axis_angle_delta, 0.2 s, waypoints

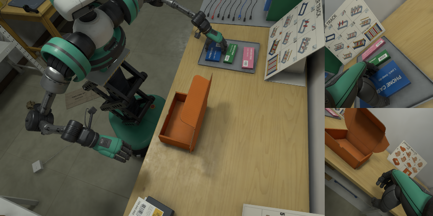R 396 -393 140, 9 2 -100, 96 26 9, 36, tips 15 21 124, 22 73 125, 4 73 125, -13 73 122, -28 75 109. L 500 390 19, 0 0 -100, -99 -17 0, 77, tips 15 -1 125, 21 -93 126, 4 -93 125, -13 -93 122, -28 -90 109. Base. Camera 765 -485 889, -36 38 -85, 87 47 -15

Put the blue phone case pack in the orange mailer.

right position: 0.0 0.0 0.0; rotation: -0.32 -0.60 0.73 0.1; gripper: 3.6; thumb: 0.0 -0.1 0.0; ring: 0.0 0.0 0.0; little: 0.0 0.0 0.0
left position: 0.0 0.0 1.2; rotation: -0.46 0.88 0.11 0.1; gripper: 6.3; thumb: -0.1 -1.1 0.1; index: 0.0 0.5 0.1; middle: 0.0 0.5 0.0; ring: 0.0 0.1 0.0; little: 0.0 0.0 0.0
base: 0.0 0.0 0.0
